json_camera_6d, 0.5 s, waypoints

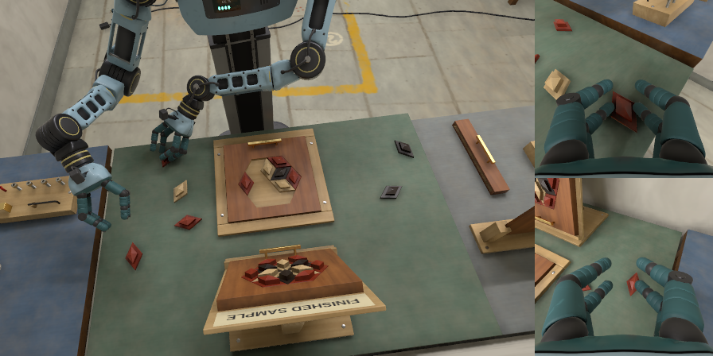R -349 93 749, 48 87 15, -83 50 -24, 32, tips 19 -24 131, 19 24 131, -19 24 131, -19 -24 131. L -310 -76 974, -56 80 20, -72 -59 36, 28, tips 19 22 131, 19 -22 131, -19 -22 131, -19 21 132. Base. Camera 1653, -4 -49 -87
{"right": {"position": [-0.349, 0.093, 0.749], "rotation": [0.281, 0.010, -0.960, -0.833, 0.499, -0.238], "gripper": 0.032, "thumb": [0.019, -0.024, 0.131], "index": [0.019, 0.024, 0.131], "middle": [-0.019, 0.024, 0.131], "ring": [-0.019, -0.024, 0.131]}, "left": {"position": [-0.310, -0.076, 0.974], "rotation": [-0.410, -0.058, -0.910, -0.719, -0.593, 0.362], "gripper": 0.028, "thumb": [0.019, 0.022, 0.131], "index": [0.019, -0.022, 0.131], "middle": [-0.019, -0.022, 0.131], "ring": [-0.019, 0.021, 0.132]}, "base": [0.000, 0.000, 0.000]}

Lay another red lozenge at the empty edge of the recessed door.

{"right": {"position": [-0.349, 0.093, 0.749], "rotation": [0.280, 0.010, -0.960, -0.833, 0.499, -0.238], "gripper": 0.032, "thumb": [0.019, -0.024, 0.131], "index": [0.019, 0.024, 0.131], "middle": [-0.019, 0.024, 0.131], "ring": [-0.019, -0.025, 0.131]}, "left": {"position": [-0.310, -0.075, 0.976], "rotation": [-0.410, -0.057, -0.910, -0.719, -0.594, 0.361], "gripper": 0.013, "thumb": [0.019, 0.015, 0.129], "index": [0.019, -0.012, 0.129], "middle": [-0.019, -0.011, 0.129], "ring": [-0.019, 0.010, 0.129]}, "base": [0.000, 0.000, 0.000]}
